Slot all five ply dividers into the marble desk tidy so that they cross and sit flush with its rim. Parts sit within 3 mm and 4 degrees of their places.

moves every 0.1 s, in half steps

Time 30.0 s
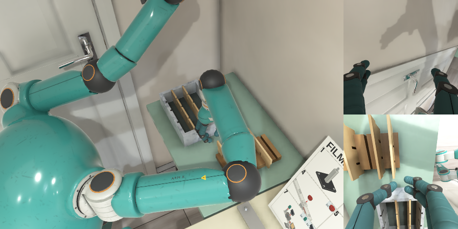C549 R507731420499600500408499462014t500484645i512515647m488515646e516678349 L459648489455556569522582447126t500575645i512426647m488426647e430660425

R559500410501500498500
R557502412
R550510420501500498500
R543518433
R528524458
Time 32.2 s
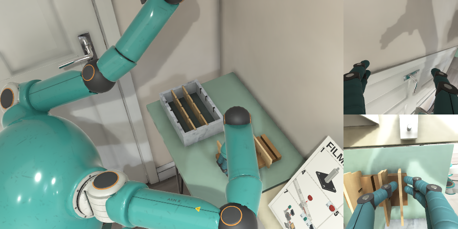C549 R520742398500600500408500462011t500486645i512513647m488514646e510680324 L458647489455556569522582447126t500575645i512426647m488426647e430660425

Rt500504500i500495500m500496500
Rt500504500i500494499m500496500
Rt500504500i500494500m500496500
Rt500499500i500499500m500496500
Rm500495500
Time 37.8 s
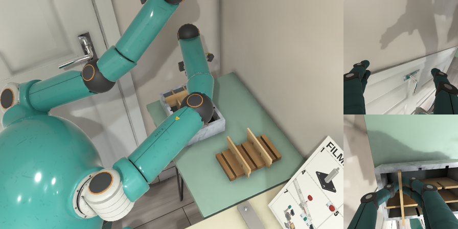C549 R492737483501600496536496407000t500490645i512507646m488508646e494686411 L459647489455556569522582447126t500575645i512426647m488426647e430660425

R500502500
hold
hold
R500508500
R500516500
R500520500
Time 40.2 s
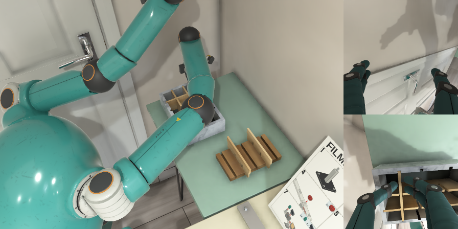C549 R492738482501600496538496408013t500484645i512515647m488514646e494687411 L458647489455556569522582447126t500575645i512426647m488426647e430660425

R513444474500478500500
R527460445500462500500
R540482420502446501500
R546496407501434502500
R546500407501428502500e557496403
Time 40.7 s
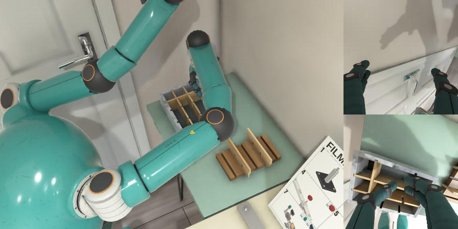C549 R501731464502600498575497434013t500484645i512515647m488514646e506684394 L459647489455556569522582447126t500575645i512426647m488426647e430660425

R543500408499424502500
R543500408499424502500
R545500410499424502500
R545500410499424504500
R545500410499428504500
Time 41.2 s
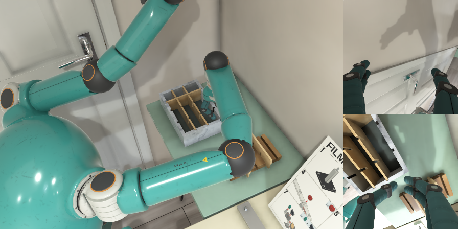C549 R513731439501600500600499498013t500484645i512515647m488514646e516684368 L459647489455556569522582447126t500575645i512426647m488426647e430660425

R545502410499432502500
R541510418499444502500
R533518432499458502500
R520524458499474502500
R510524478498486501500
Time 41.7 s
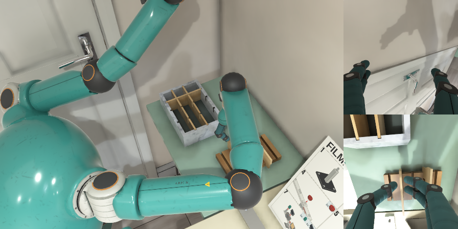C549 R521735422500600500593500537013t500484645i512515647m488514646e517685348 L459647489455556569522582447126t500575645i512426647m488426647e430660425

R504514493
R502506499500498500500
hold
hold
R500502500
R500506500
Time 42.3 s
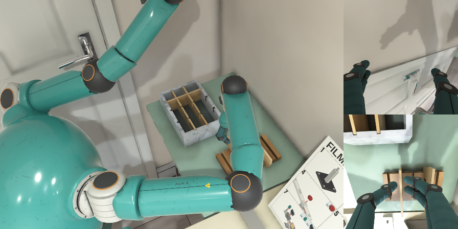C549 R521736421500600500592500539013t500484645i512515647m488514646e517686347 L458647489455556569522582447126t500575645i512426647m488426647e430660425

R501512498500502500500
R502516499
R502520499
R500520500
R498514499
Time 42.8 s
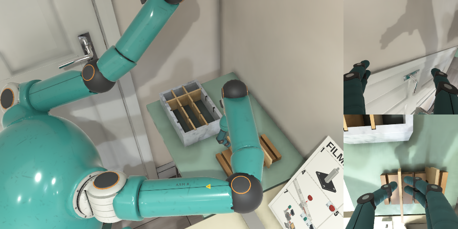C549 R521740421500600500592500538013t500484645i512515647m488514646e517688347 L459647489455556569522582447126t500575645i512426647m488426647e430660425

R500508500
R500504500
hold
Rt500504500i500495500m500497500
Rt500505500m500496500
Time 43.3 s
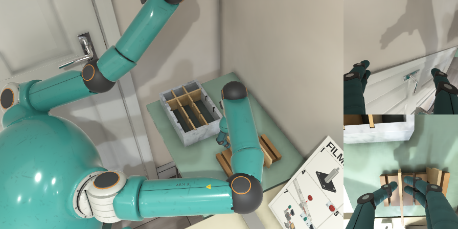C549 R521742421500600500592500538012t500485645i512514647m488514646e517688347 L458647489455556569522582447126t500575645i512426647m488426647e430660425

Rt500505500i500495500
Rt500505500i500494500m500496500
Rt500505500i500494500m500496500
Rt500499500i500500499m500496500
Rt500505498i500495498m500498499
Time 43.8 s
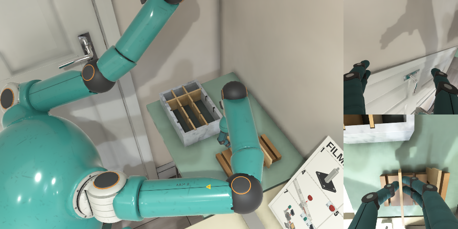C549 R521741421500600500592500538003t500489646i512509648m488510647e517688347 L458647489455556569522582447126t500575645i512426647m488426647e430660425

Rt500513493i500489495m500492496
Rt500521489i500484493m500487494
Rt500521488i500483492m500486493
Rm500486493
Rt500520489
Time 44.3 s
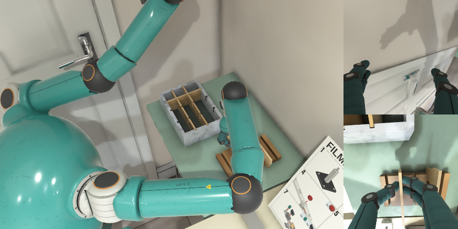C549 R521742421500600500592500538000t500491645i512508647m488509646e517688347 L459647489455556569522582447126t500575645i512426647m488426647e430660425

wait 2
R500486500e499488502
R500468500e497482503
R500444500e497476503
R499428504498504499500
R489422524500518500500
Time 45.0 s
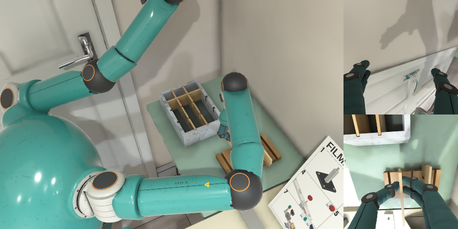C549 R521731421500600500593500537000t500491645i512508647m488509646e517683348 L459647489455556569522582447126t500575645i512426647m488426647e430660425

R477434548501536498500
R467460570499556498500
R459486582497572497500
R458500582499578498500
R461500577499580498500e482488582
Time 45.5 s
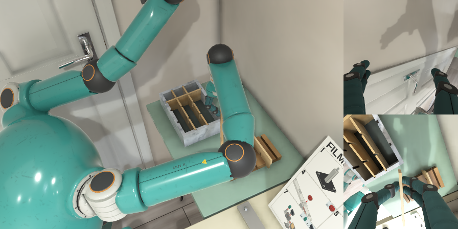C549 R513722439501600499599498485000t500491645i512508647m488509646e515680367 L459648489455556569522582447126t500575645i512426647m488426647e430660425

R463500575499580498500
R463500577499580498500
R462502579499580498500
R462502581499578498500
R460504578498568499500
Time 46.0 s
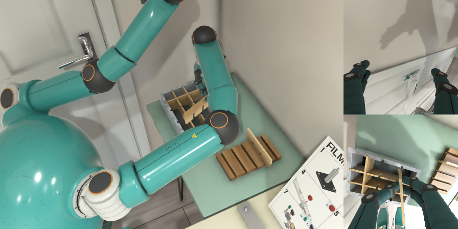C549 R503722460501600495563496423000t500491645i512508647m488509646e507678390 L459647489455556569522582447126t500575645i512426647m488426647e430660425

R464508571500554500500
R476514550501536498500
R486514529501518498500
R493510511502506501500
R499504502502502501500
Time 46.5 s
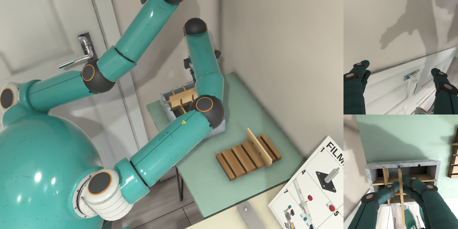C549 R497725472499600495538495408000t500491645i512508647m488509646e501679402 L458647489455556569522582447126t500575645i512426647m488426647e430660425

R500500500
hold
hold
R498500501
R496504501501502498500
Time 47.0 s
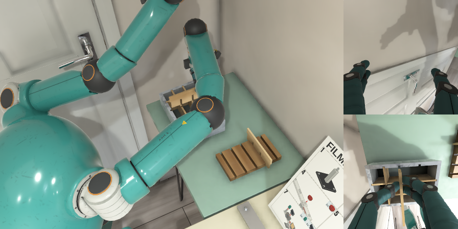C549 R497725472500600495538496407000t500491645i512508647m488509646e501679401 L458647489455556569522582447126t500575645i512426647m488426647e430660425

R496508501
R500512500501500498500
R501518498
R501522498
R500524500
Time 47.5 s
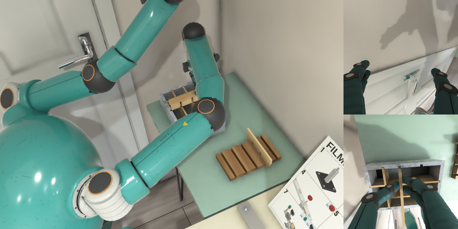C549 R496729472501600496537496407000t500491645i512508647m488509646e501681401 L459647489455556569522582447126t500575645i512426647m488426647e430660425

R500524500502500499500
R500520500
R500514500500500500500
R500514500499500502500t500519490i500483492m500485493
R500514500499500504500
